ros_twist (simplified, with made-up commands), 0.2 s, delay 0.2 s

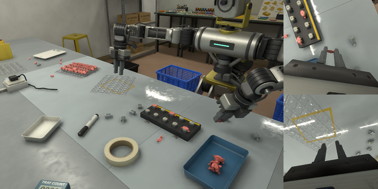R 447 -378 110, 18 0 -98, 0 100 0, 31. L 433 166 66, -10 -45 -89, -83 53 -17, 23. Base. Camera 1046 352 486, -64 -60 -48, -68 73 -2

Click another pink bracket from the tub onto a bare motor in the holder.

right_twist: {linear: {x: 0.000, y: 0.000, z: 0.000}, angular: {x: 0.00, y: 0.00, z: 0.00}}
right_gripper: {position: 0.031}
left_twist: {linear: {x: 0.149, y: -0.183, z: 0.010}, angular: {x: 0.85, y: -1.07, z: -1.17}}
left_gripper: {position: 0.000}
cmd_vel: {linear: {x: 0.000, y: 0.000}, angular: {z: 0.00}}
